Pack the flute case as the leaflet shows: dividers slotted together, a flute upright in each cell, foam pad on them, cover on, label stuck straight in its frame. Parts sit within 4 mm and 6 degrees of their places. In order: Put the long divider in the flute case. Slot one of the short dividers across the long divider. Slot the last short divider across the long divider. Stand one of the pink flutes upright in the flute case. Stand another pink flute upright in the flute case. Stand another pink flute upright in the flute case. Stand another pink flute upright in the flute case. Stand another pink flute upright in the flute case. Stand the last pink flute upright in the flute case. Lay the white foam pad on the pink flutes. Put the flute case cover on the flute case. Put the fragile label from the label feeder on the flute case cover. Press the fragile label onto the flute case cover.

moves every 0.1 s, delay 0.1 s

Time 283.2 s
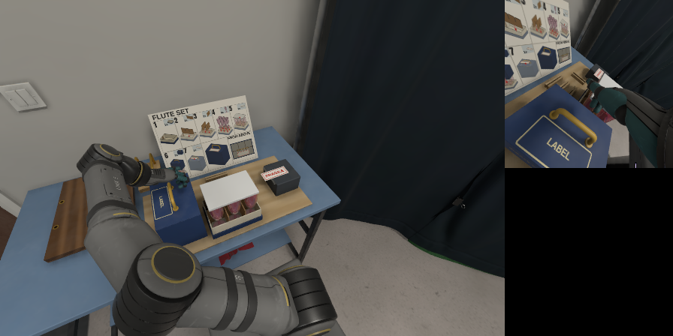C545 R436623349488598514591505541000t554580567i519567588m504571593e469576270

hold
hold
R502499501
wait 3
R501505502i500494497m500492497
R500510503i500489494m500488494
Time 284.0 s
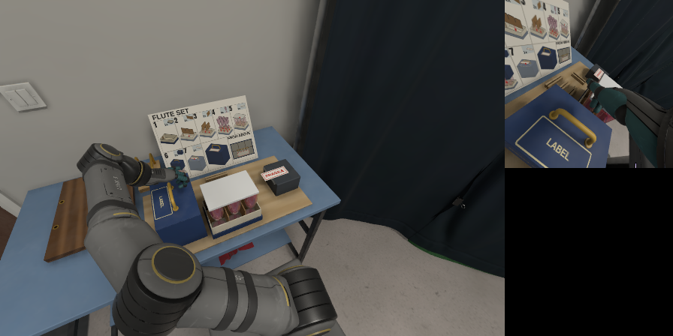C545 R436623349488598514591505541000t554580567i519567588m504571593e469576269

R500517504i500489494m500488493
R499521504i500490493m500489492
R498524504i500498498m500497498
R497524503t499501500i500497498m500497497e495507503
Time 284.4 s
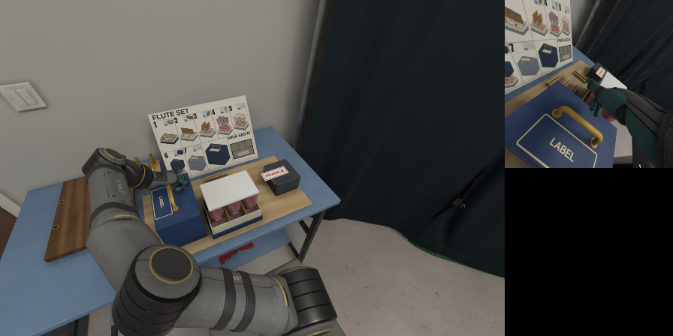C545 R436628350488598514591505541000t554580567i519556581m504558586e468577270

R497520503t498501499i500496497m500496496
R496515502t496502499i500495496m500495495
R494509500t497501499i499495495m500495495
R491505497t502499500i500501500m500500501
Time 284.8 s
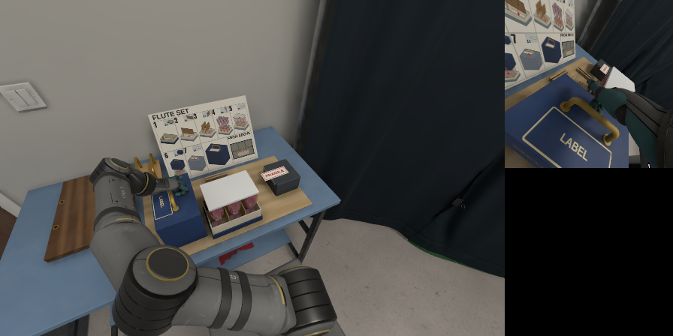C545 R435635351488598514591505541000t552581567i519551578m504553581e466580271

R490502496i500502501
R491500496
hold
hold
